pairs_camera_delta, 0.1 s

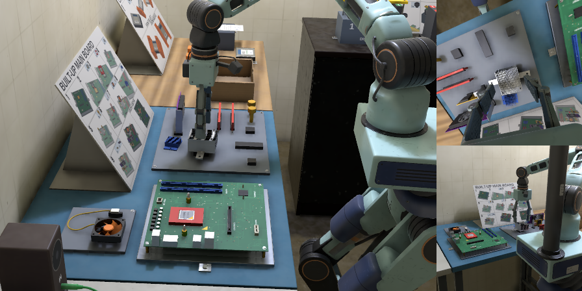R -38 -56 1446, -3 88 48, -12 47 -87, 78. Base. Camera 727, 3 -88 -48

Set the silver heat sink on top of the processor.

position x=-1 y=+17 z=+9 rotation rx=+0.2 ry=-0.3 rz=-0.1
